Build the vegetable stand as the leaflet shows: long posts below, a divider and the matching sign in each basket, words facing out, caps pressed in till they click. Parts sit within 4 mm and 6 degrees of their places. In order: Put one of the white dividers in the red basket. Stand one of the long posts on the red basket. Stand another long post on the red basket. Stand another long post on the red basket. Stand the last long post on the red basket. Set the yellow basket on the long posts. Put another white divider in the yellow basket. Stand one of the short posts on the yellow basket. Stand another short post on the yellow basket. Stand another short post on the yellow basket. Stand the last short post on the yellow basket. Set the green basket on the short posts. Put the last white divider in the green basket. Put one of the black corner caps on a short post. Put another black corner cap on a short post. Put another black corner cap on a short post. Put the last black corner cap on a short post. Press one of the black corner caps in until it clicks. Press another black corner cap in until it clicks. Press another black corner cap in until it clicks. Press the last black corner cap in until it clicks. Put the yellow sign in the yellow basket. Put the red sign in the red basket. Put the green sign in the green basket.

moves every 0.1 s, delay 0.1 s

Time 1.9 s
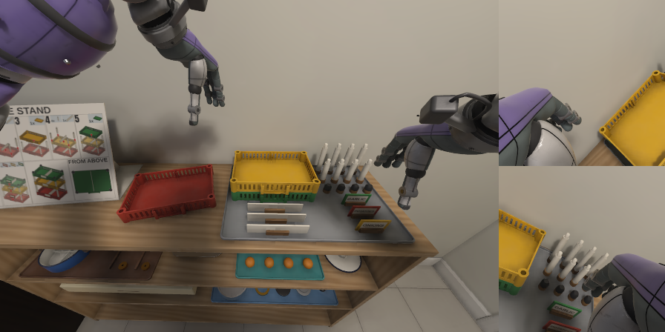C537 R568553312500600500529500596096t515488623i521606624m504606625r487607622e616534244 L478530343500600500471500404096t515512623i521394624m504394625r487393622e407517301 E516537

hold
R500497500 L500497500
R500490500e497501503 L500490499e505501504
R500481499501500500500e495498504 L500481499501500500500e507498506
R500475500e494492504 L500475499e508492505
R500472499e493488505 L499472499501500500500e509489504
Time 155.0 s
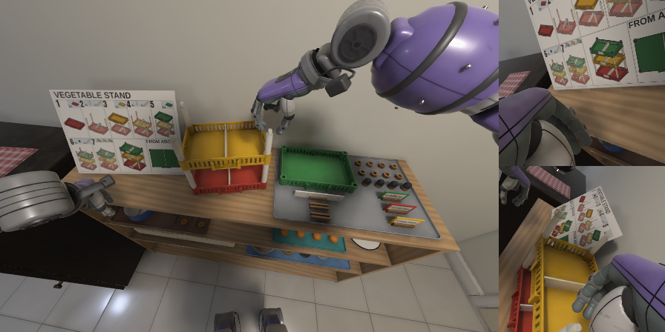C550 R514562337500600507410497543028t515525625i524568625m507569625r490540566e601533293 L404600307500600500569500427028t515475624i524432625m506432626r490460566e374533233 E496550

R512494504502499499500 L501450521500502501500
R519502506502498499500 L507450517
R523506507502498499500 L515449513499503501500
R524508507502498499500 L521451509499503501500
R523510507502498499500 L529454507500504501500e506489531
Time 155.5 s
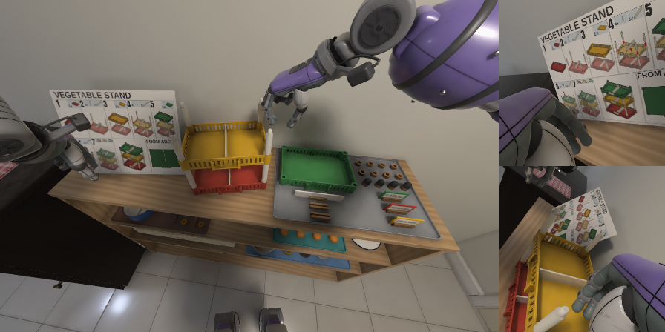C550 R523561340501600510408497540028t515525625i524568625m507569625r490540566e606533288 L408573316499600500566501425028t515475624i524432625m506432626r490460566e375531243 E496550

R522512507502498499500 L534461506500505502500
R523514507503498499500 L542468507499506502500
R524514508503498499500 L549478507499507502500
R523513507502498499500 L552489507499508502500e522486547
R522514507502498499500e508500489 L553497507499508502500e525478543
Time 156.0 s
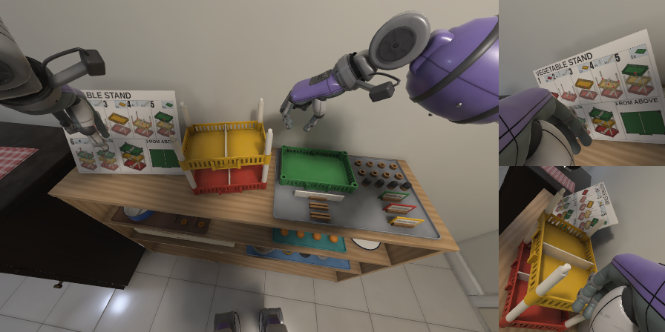C550 R535568344502599514407497536028t515525625i524568625m507569625r490540566e611536282 L429556320495600499557502418028t515475624i524432625m506432626r490460566e383524265 E496550

R522515507502498499500 L555502504499508502500e529471540
R522513507503498499500 L554504501499509502500e532468535
R523515506502498499500 L554507497499510502500e537466532
R523515506502498499500 L553508495499510502500e539465528
R522513507503498499500 L548507492500510502500e539470523
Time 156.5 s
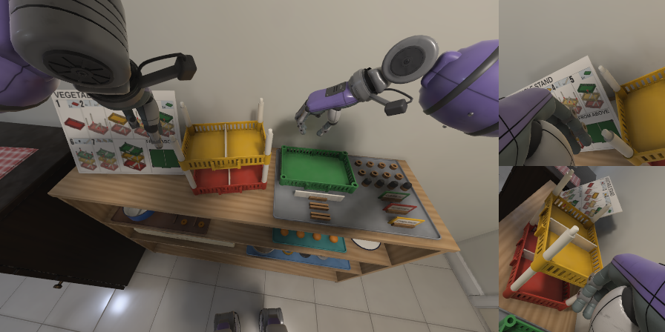C550 R548576348503598519405497532028t515525625i524568625m507569625r490540566e615537276 L460558320490600499541503409028t515475624i524432625m506432626r490460566e401507283 E496550

R522515507502498499500 L545507493499510503500e538481523
R522515507502498499500 L547505501499511503500e542491525
R522514507502498499500 L550501512499510502500e544496524
R523515507502498498500 L553500518499510502500e546498522
R523515507503498498500 L553500518499511502500e547498518
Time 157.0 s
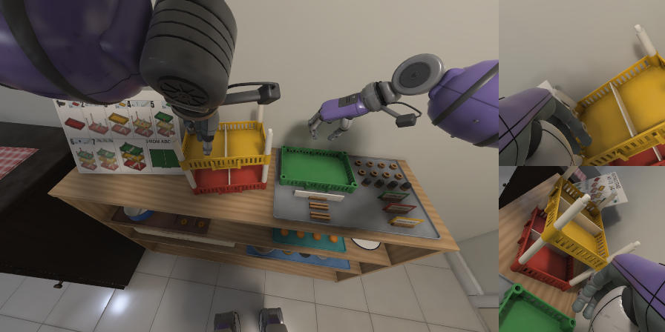C550 R559583352504597522404497529028t515525625i524568625m507569625r490540566e617539273 L483560322485599499526503403028t515475624i524432625m506432626r490460566e425502296 E496550

R522514507503498499500 L551500518499511502500
R521514507502498499500 L550499518500510502500
R522513507502498499500 L552499518500510502500
R522515506502498499500 L552502518499510503500
R522515507503498499500 L550509517500510503500
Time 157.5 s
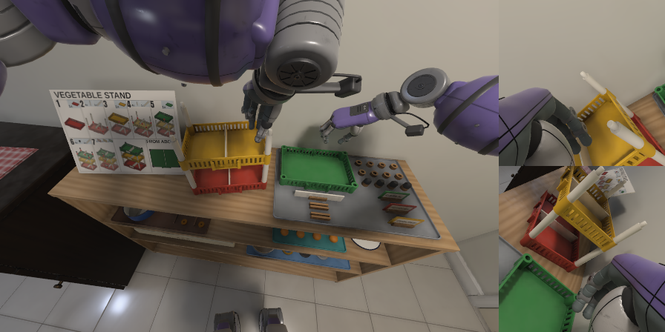C550 R570591355505596527403498525028t515525625i524568625m507569625r490540566e617541271 L511560331480598501507502400028t515475624i524432625m506432626r490460566e450503302 E496550

R522515507503498499500 L547516516500510502500e539528508
R522514507502498499500 L540526514500509501500e532541509
R521514507502498499500 L532535513500507501500e527544506
R521514507502498499500 L525541510500506501500e521544504
R520516506502498499500 L517542507500505501500e514544502
